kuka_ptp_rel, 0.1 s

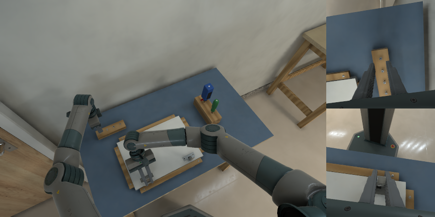R joints 55 -7 -86 67 -95 97 -113, 400 139 55, -54 -8 -84, -14 99 0, 17. L joints 60 27 -59 54 -121 87 -61, 751 318 87, 0 0 -100, 99 14 0, 28. Torso joints 868. Base. Camera 187 144 1086, 49 -17 -85, -32 -95 1

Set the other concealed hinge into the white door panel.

R: GRIP(0.0)
L: PTP_REL {A1 -0.17, A2 -0.09, A3 -0.04, A4 -0.47, A5 -0.05, A6 -0.42, A7 -0.30}
